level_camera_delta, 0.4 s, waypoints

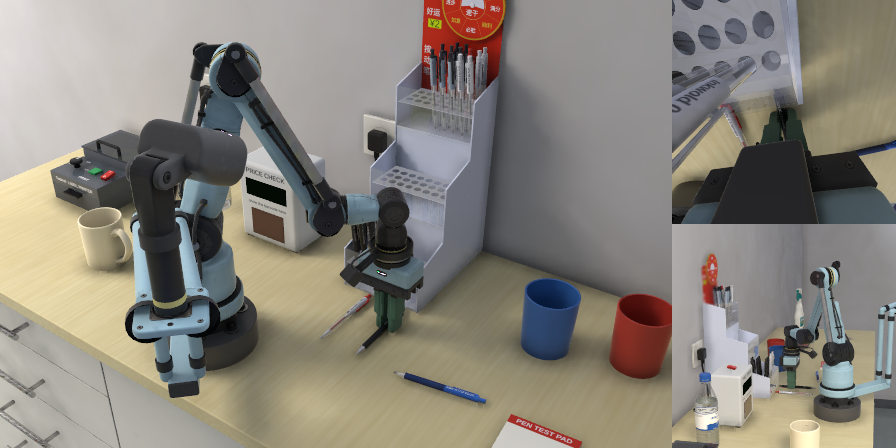R 77 756 982, 0 100 0, 81 0 -59, 12. Camera 1669, -1 50 86, 100 2 0

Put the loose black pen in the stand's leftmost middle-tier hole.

R500482500500500500488
